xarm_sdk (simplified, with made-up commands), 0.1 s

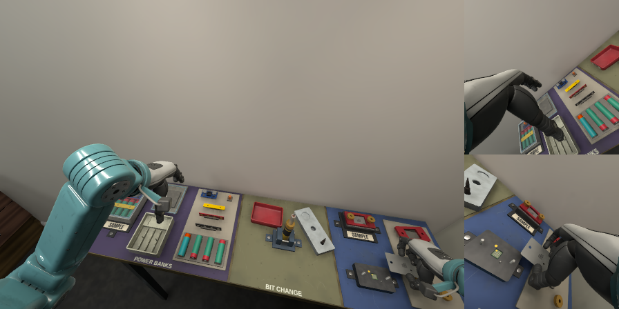R 389 -399 838, 0 -1 -100, 100 -7 0, 26, tips 16 19 106, 16 75 107, 7 44 66. L 387 214 1002, -1 0 -100, -100 0 1, 96, tips 15 12 123, 21 -106 124, 4 -106 125. Base. Camera 135 15 1411, 72 13 -69, 18 -98 0
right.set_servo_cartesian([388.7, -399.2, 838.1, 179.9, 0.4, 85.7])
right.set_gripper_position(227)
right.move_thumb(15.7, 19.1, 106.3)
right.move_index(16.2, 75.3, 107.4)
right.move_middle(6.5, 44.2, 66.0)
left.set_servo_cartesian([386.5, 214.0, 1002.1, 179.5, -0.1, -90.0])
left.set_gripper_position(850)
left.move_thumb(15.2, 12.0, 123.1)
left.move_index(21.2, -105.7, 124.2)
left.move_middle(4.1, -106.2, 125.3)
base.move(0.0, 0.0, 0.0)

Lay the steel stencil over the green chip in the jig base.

right.set_servo_cartesian([370.4, -357.3, 836.9, 180.0, -0.1, 87.5])
right.set_gripper_position(94)
right.move_thumb(15.9, 22.5, 105.4)
right.move_index(16.2, 72.0, 106.5)
right.move_middle(6.6, 44.3, 66.1)
base.move(-0.1, -0.1, 0.0)
